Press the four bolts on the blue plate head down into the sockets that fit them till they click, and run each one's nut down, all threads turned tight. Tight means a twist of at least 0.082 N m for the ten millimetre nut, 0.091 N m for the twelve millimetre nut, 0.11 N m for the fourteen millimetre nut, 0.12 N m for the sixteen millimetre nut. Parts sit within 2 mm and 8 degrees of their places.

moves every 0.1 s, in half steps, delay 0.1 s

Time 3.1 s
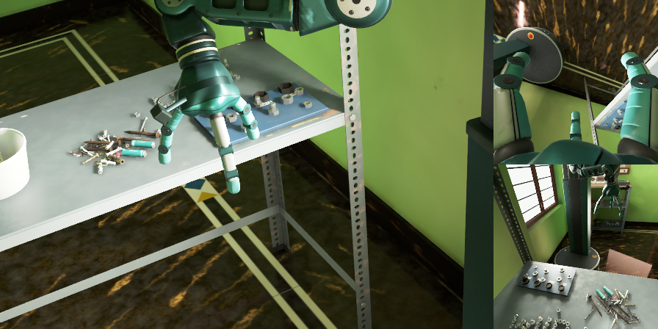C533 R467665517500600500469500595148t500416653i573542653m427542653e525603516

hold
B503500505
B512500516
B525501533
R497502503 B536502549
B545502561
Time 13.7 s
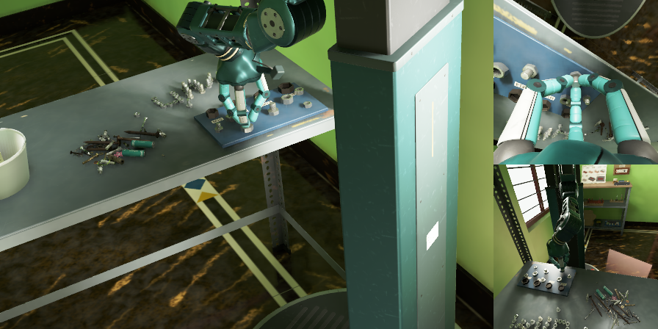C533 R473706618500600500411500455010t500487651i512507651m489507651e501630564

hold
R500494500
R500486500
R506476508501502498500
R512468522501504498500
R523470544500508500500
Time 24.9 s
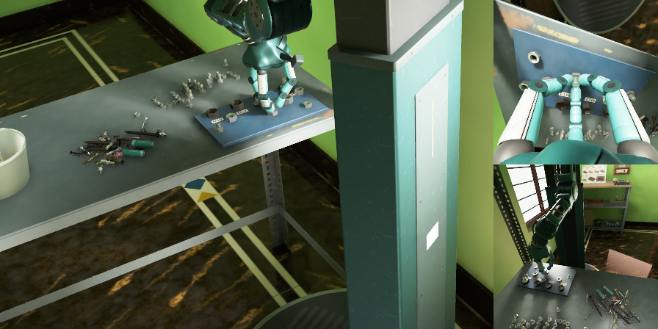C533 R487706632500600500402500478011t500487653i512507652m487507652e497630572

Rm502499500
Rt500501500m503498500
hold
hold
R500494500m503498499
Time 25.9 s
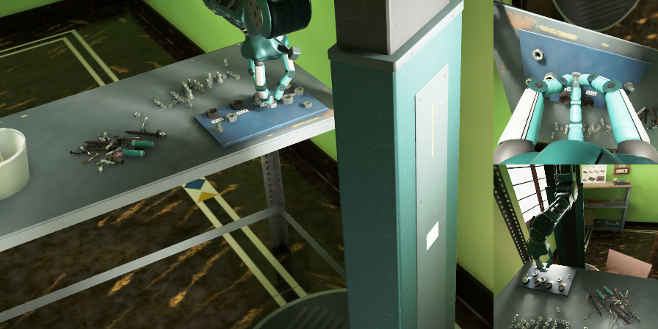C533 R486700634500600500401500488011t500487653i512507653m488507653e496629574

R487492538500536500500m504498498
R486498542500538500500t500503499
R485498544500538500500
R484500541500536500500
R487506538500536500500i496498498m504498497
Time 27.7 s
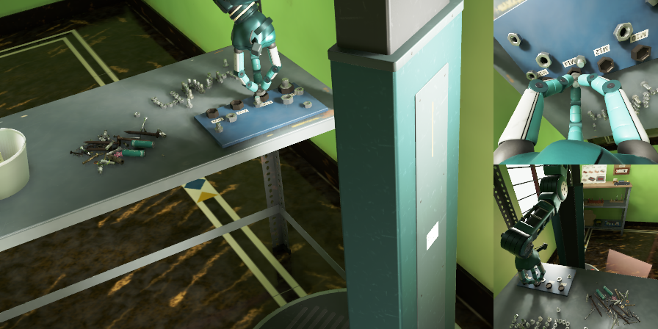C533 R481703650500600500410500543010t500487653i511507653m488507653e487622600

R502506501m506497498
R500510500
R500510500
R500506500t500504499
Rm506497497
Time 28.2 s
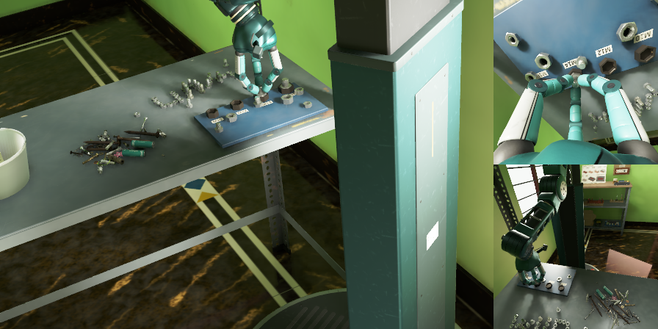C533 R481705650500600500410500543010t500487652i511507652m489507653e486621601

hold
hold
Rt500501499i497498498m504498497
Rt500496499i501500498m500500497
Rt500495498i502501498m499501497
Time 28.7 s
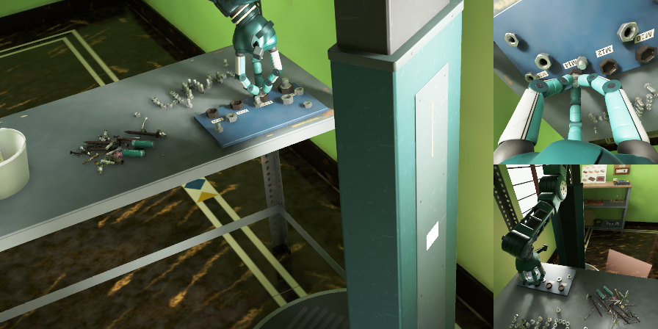C533 R481705650500600500410500543010t500487653i512507652m489507653e486621601

Ri502501498m498501497
Rt500497500i503502500m497502499
Ri503502502m496502502
hold
R498492499t500500501
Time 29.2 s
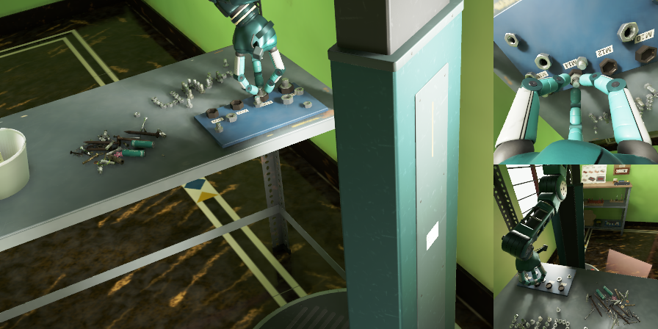C533 R481705650500600500410500543019t500481652i515509652m485509651e486621601

R498486499t500501501i499499501m500500501
R498484499t500499500i499500499m499500500
R500486500t500511495i485492492m514492493
R500490500t500502500i498499500m501499500
Rt500508497i491495495m509495495
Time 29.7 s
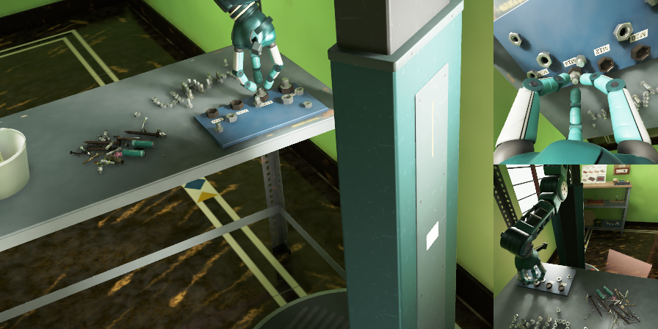C533 R481702650500600500410500543009t500486650i510506649m489506650e487622599

Rt500519489i478487483m522487483
Rt500501502i502501503m499500503
Rt500497504i504502505
Rt500497504m496502505
Rt500502502i499499502m501499502
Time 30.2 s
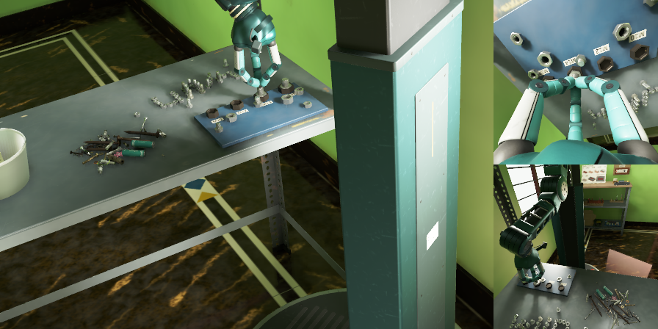C533 R481702650500600500410500543005t500489652i509505652m490506652e487622599

Rt500504500i497498500m504498500
Rt500505500i496498500m505497500
Rt500505500i496497500m505497500
R500504500t500513493i485491490m515491490
R500510500t500509495i489494493m511494493
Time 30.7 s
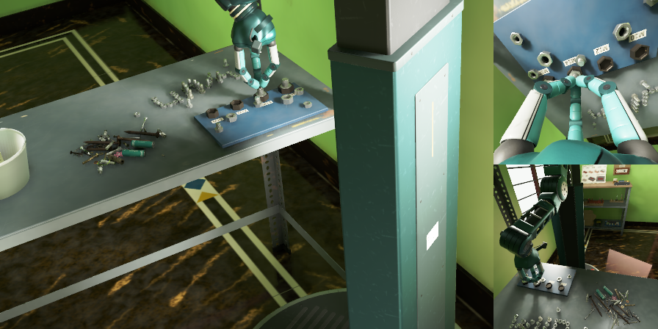C533 R481702650500600500410500543000t500492654i507504654m493504654e487622599

R500514500t500506497i494496496m506496496
R501520498
R501524498t500508497i490494495m509495495
R501528498t500509496i489494494m511494494
R500528500t500510496i488493494m512493494
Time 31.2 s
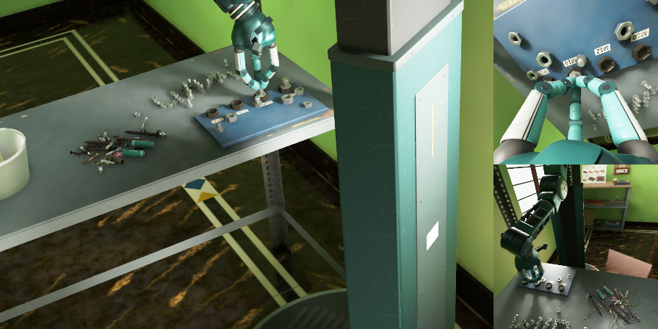C533 R481703650500600501410500543000t500493652i507504653m493504653e486621601

R500530500t500510495i487492492m513493492
Rt500511495i486492492m514492492
Rt500512494i485491491m515491491
R501520498t500513494i483490490m516491490
R501512498
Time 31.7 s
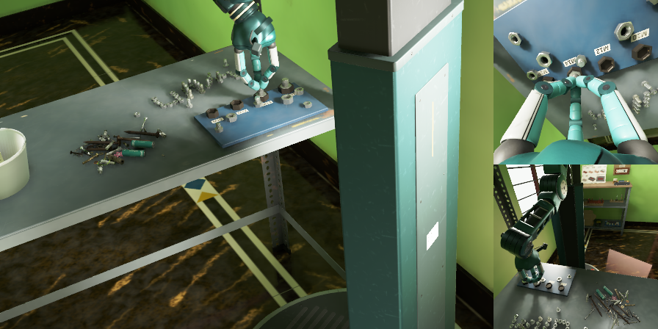C533 R481703650500600501410500543000t500493653i507504653m493504653e486621601

R501502498t500507496i490494493m510494493
R501496498t500494499i502501498m497502498
R501490498t500486499i511506499m489507499
R500488500t500486500i512507500m488507500
hold
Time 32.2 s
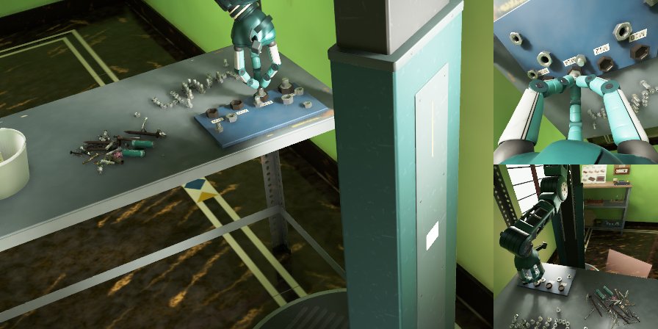C533 R481701650500600500410500543016t500482652i513508652m486508652e487622599

R500498500
hold
hold
R501500498500494500500t500501500i499500500m501500500
R499500496500484500500
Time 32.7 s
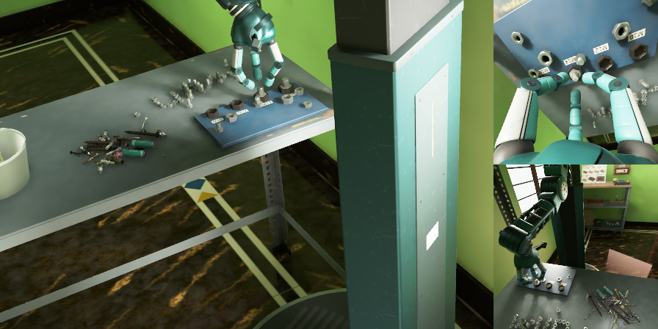C533 R481701650500600500409500541026t500478653i518511652m481511652e487622599

R498500491500474500500
R498500487500470500500
R496500484500466500500
R494500484500466500500
R494500484500464500500
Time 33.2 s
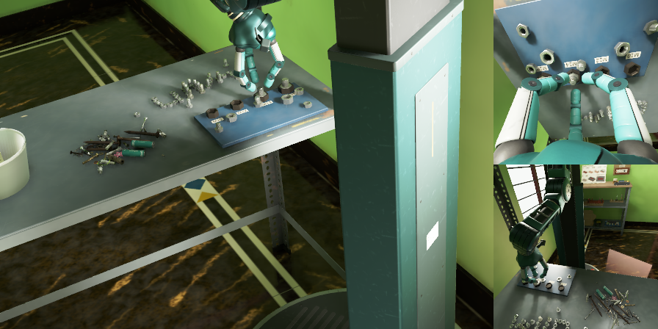C533 R480701647500600500401500516025t500479652i518510652m482510652e488625592

R495500482500464500500
R497500482500466500500
R498500487500468500500
R496500491500472500500
R498500493500480500500
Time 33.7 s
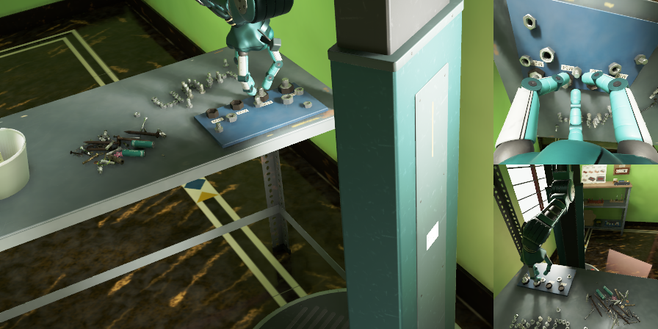C533 R479701643500600500401500486025t500479652i518510652m482510652e490627584

R499500498502490501500
hold
hold
R499500502500500500500
hold
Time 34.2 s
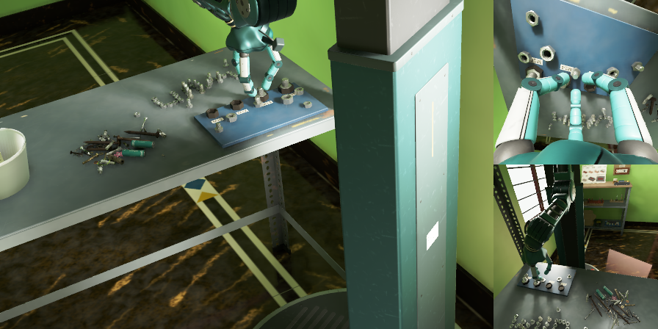C533 R479701643500600500402500481025t500479652i518510652m482510652e491628582

R500506500
R500514500
R500524500
R500530500
R501526498
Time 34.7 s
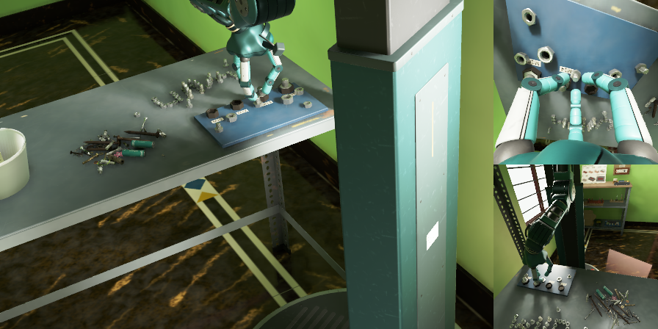C533 R479705643500600500402500481025t500479652i518510652m482510652e490627584

R500514500
R500504500
hold
Rt500503500i498499500m502499500
R500500500t500505500i496498500m504498500
Rt500505500
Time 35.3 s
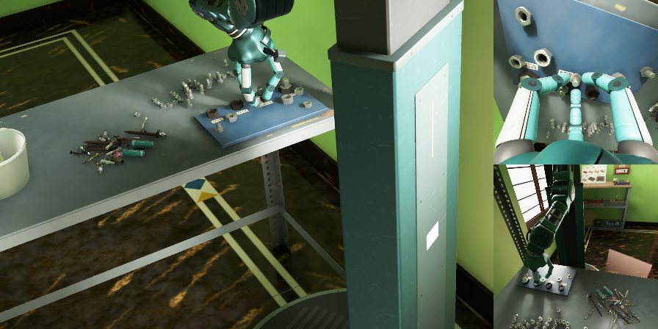C533 R479707643500600500402500481023t500481653i517510652m483510652e490627584

Rt500505500i496498500m504498500
Rt500505500i496498500m504498500
Ri496498500m504498500
Rt500504498i495497498m505497498
Rt500508496i490494494m510494494
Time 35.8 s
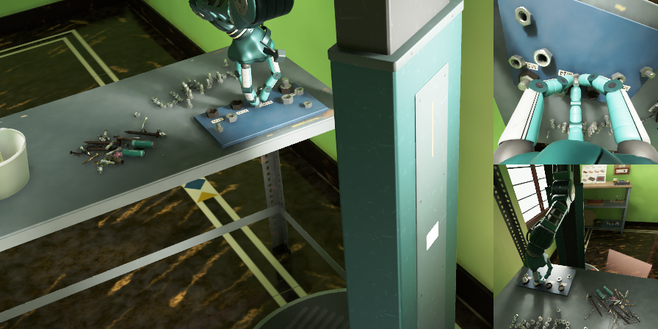C533 R479707643500600500402500481010t500488653i512507653m488507653e490627584

Rt500512493i485491490m515491490
Rt500512494i485491491m515491491
hold
hold
R500492500
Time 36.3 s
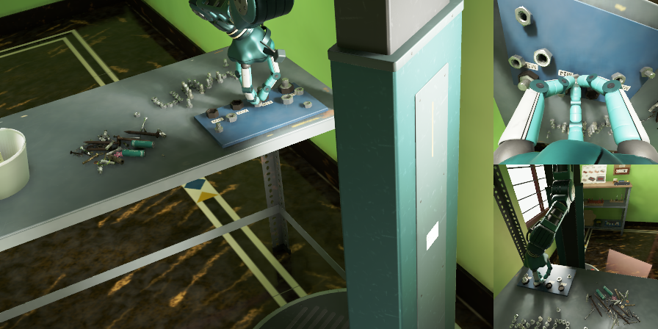C533 R479707643500600500402500481006t500490651i510506651m490506651e490627584

R500482500
R494478500
R487480501
R475488501
R464496502
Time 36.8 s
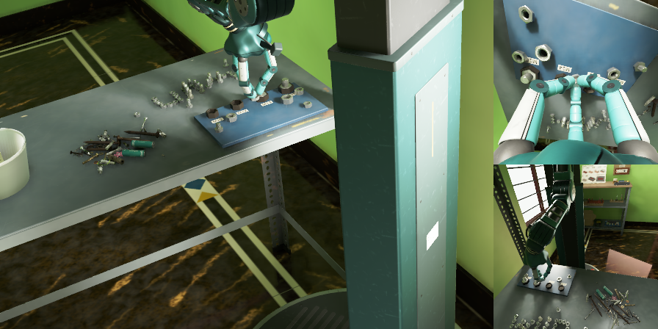C533 R476703643500600500402500481006t500490651i510506651m490506651e490627584

R460500503
R460500503
R470502502498502499500
R482506499
R492506500
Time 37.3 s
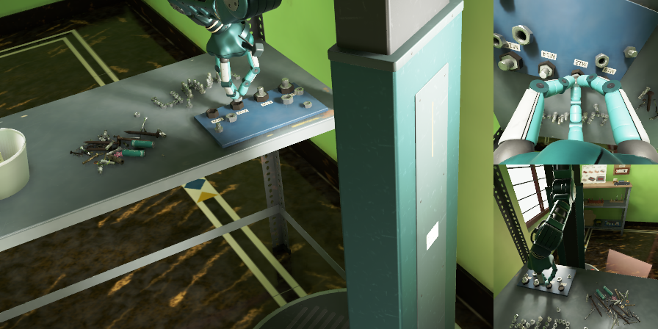C533 R468703643501600499402500482006t500490651i510506651m490506651e485626588

hold
hold
hold
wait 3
R500500500501500502500
R502502501
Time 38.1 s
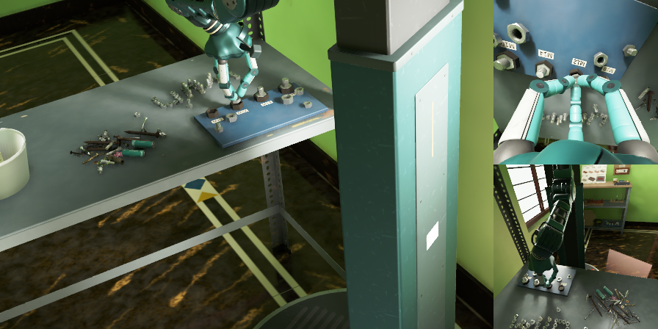C533 R468704644500600500402500482006t500490651i510506651m490506651e485626588

R502506501
R500508500
R498508499
R498506499
R500504500
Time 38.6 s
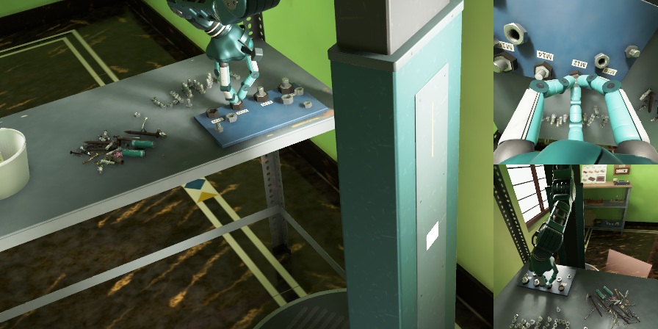C533 R468705644499600500402499482006t500490651i510506651m490506651e485626588

R500502500
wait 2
Rt500506497i493495496m507496496
Rt500501500i499500500m501500500
Rt500499500i501500500m499500500
Rt500498500i501501500m499501500
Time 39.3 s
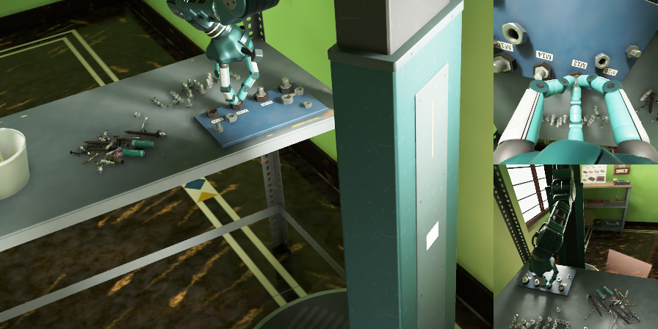C533 R468706644499600500402499482008t500489652i511506652m489506652e485625588

Rt500498499i502501499m498501499
Rt500497499i502501499m498501499
Rm498501500
Rt500497500i501501500
R500496500t500498501i502501501m498501501
R500490500t500498501
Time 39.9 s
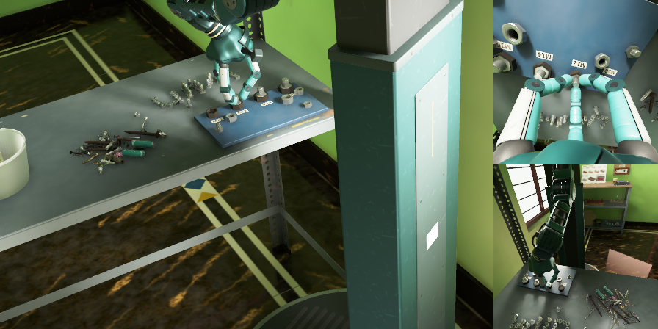C533 R468706644499600500402499482015t500484651i514508651m486508652e485626588

R500484500t500500501i501500501m499500501
R498484499t500509496i488493494m513493494
R498488499t500501500i499500500m501499500
Rt500508496i490494494m511494494
Rt500519489i478487483m522487483
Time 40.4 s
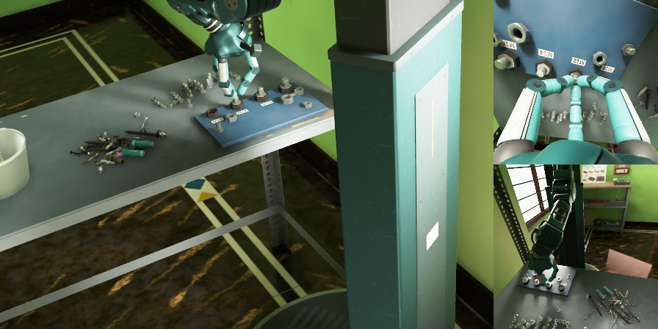C533 R467702643499600500402499482006t500487650i509505650m491505650e485626587

Rt500501499i498499499m502499499
Rt500501500i497498499m503498499
Rt500496504i504502505m496502504
hold
Rt500500503i502501503m499501503
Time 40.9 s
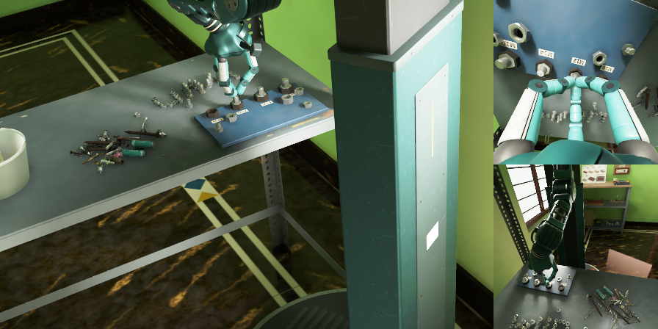C533 R467702643499600500402499482004t500489652i509505651m491505651e485626587

Rt500503501i498499501m502499501
Rt500505500i496498500
Rt500505500i496498500m504498500
Rt500505500i496497500m504498500
R500502500t500507496i492495495m508495495
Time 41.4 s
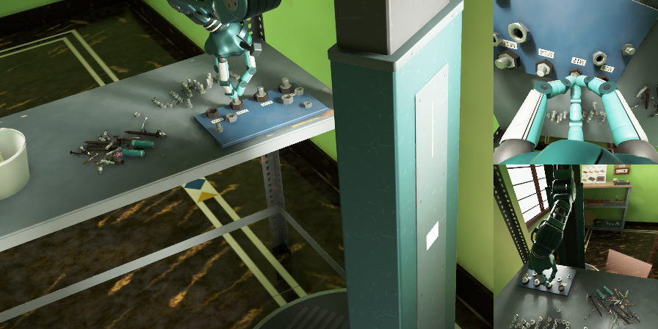C533 R467702644499600500402499482000t500492654i508504653m492504653e485626587

R500506500t500505497i494496496m506496496
R500512500t500506497i493496496
R500516500m506497497
R501520498500502500500t500521488i475486482m524486482
R501526498t500534473i460477459m539477460
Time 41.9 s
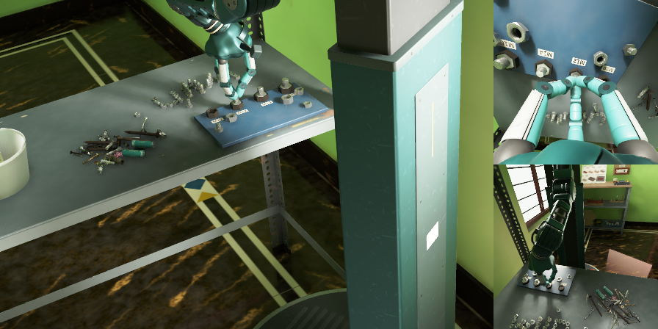C533 R467703644499600501402499482000t500493653i507504652m493504652e485625588

R501528498t500541463i454474442m545474443
R500528500
R500528500
hold
R500524500
R500514500
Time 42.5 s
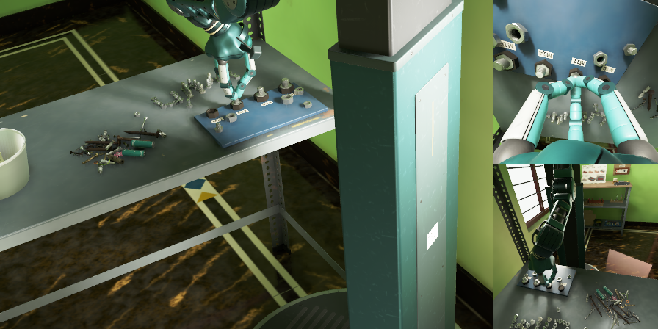C533 R467704644499600501401499483000t500495652i506504652m494504652e484625588

R500506500t500536469i458476450m542476451
R500496500t500518485i474485476m526485477
R501490498t500494497i501500496m499501496
R500486500t500485500i512507500m488507500
R501488498t500486502m488507502
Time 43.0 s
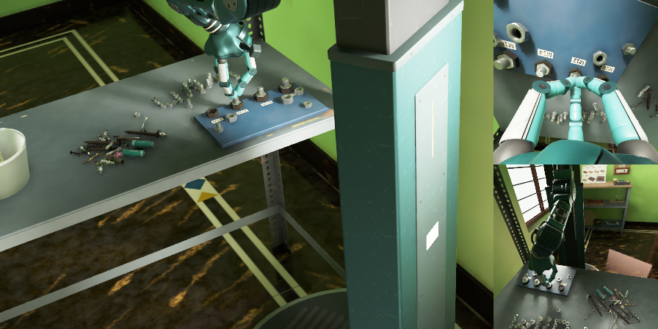C533 R467702644499600500401499483002t500489650i508504650m492504649e485626587

hold
R500500500
hold
hold
R500496500t500501500i499500500
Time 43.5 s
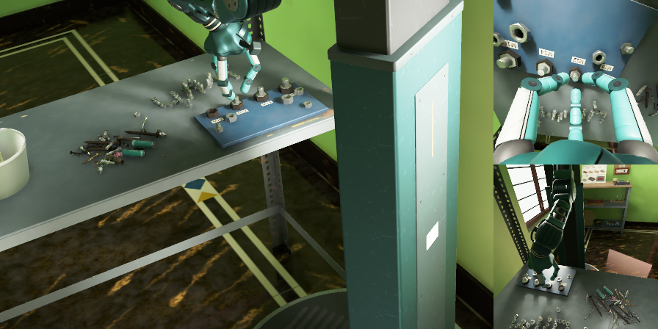C533 R467702644499600500401499483025t500479653i518510652m483510653e485626587

R501494498500498500500
R498496491500492500500
R495500482500486500500
R487500467500478500500
R481500451500472500500
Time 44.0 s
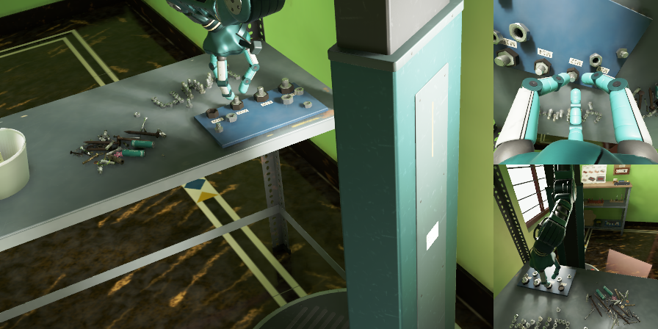C533 R466701640499600500404499474023t500480653i517510652m483510653e487627583

R476500437500468500500
R472500430500466500500
R474500432500466500500
R477502442500468500500
R484502460500474500500
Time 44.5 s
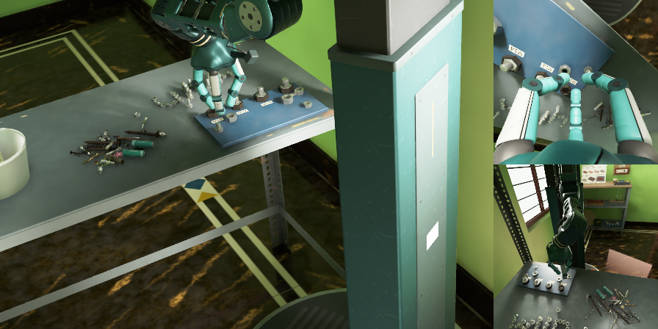C533 R460701623500600501416500446023t500480653i517510652m483510653e493629571

R490500476500482500500
R495500488498490501500
hold
R500500500500500500500
hold
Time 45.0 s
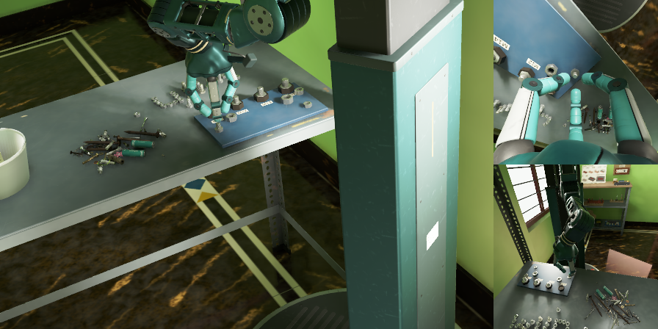C533 R458701620500600500421500439023t500480653i517510652m483510653e495630569

hold
R500508500
R500516500500498500500
R499526502500496500500
R499532502500496500500
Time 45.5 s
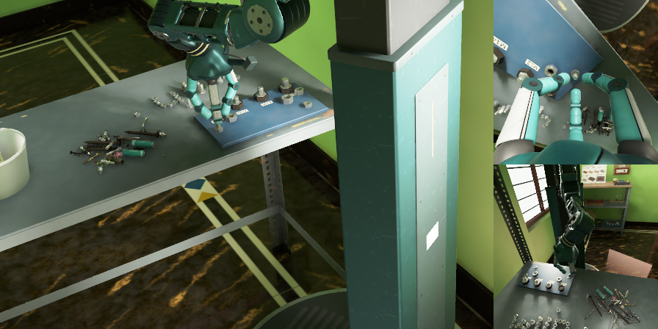C533 R458704620500600500421500438023t500480653i517510652m483510653e495630570

R500526500500496500500
R500516500
hold
hold
hold
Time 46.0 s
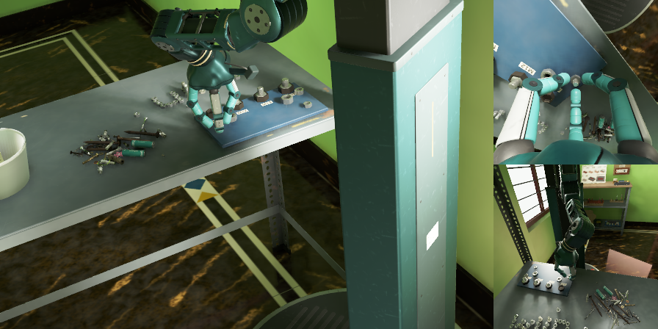C533 R458708620500600500422500437023t500480653i517510652m483510653e494630570

Rt500505500i496498501m505497500
hold
Rt500505500i496498500
Rt500505500i495497500m505497500
Rt500503499i496498498m504498498
Rt500507497i491495495m509495495
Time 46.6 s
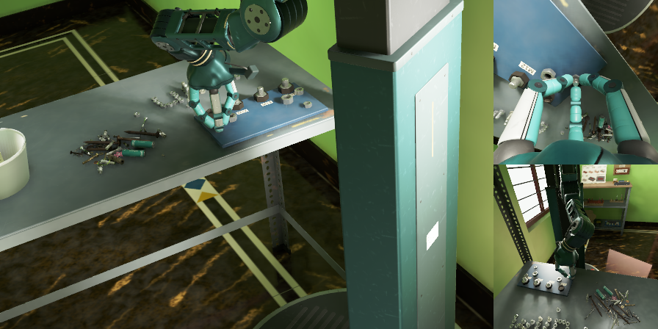C533 R458708620500600500422500437009t500487653i512507653m489506653e494630570

Rt500501499i498499499m502499499
Rt500505498i493496497m507496497
Rt500510496i488493494m512493494
Rt500513494i484491490m516491490
Rt500512494
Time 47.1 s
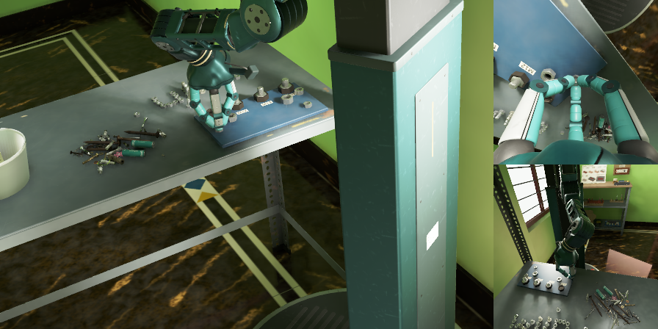C533 R458708620500600500422500437005t500489652i510506652m491505652e494630570

hold
hold
R500492500
R500482500
R498478508500496500500
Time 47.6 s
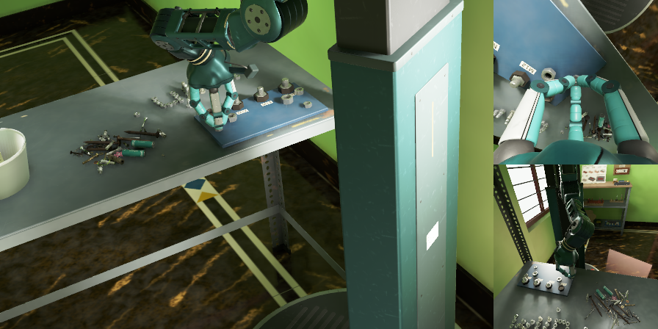C533 R458706620500600500423500437004t500490652i509505651m491505651e494630570

R497480518500492500500
R492488537500486500500
R487494552500482500500
R485498560500480500500
R485500558500480500500
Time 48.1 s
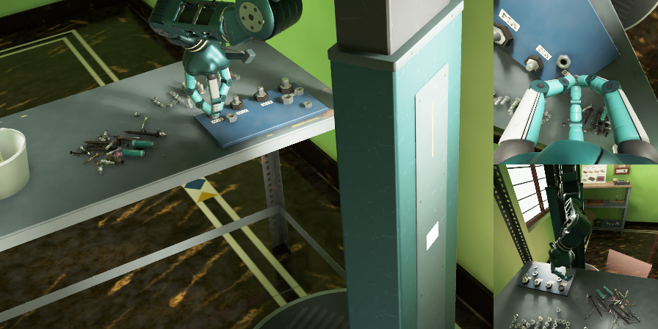C533 R456703630500600500431500427004t500490652i509505651m491505651e491629574

R489504545500484500500
R494506527502488501500
R497504512
R499502502
R500502500500500500500
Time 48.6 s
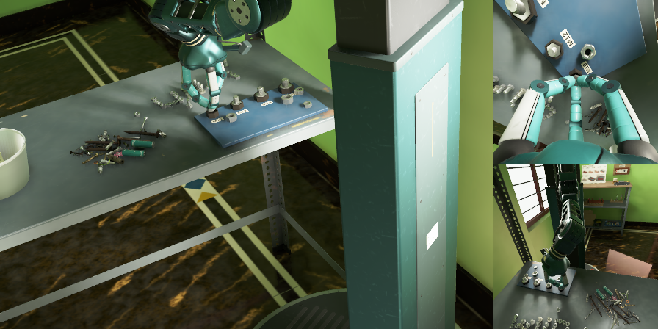C533 R454704637500600500438500422004t500490652i509505651m491505651e488628578

hold
hold
hold
hold
R502500501500506500500
R502502501500510500500
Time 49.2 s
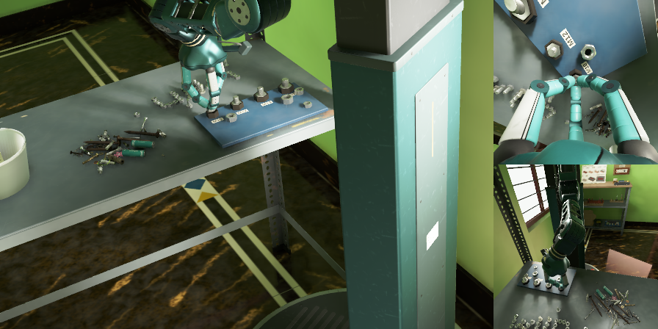C533 R454704637500600500437500422004t500490652i509505651m491505651e488628578

R501504502500508500500
R500506500
R500506500
R500506500
hold
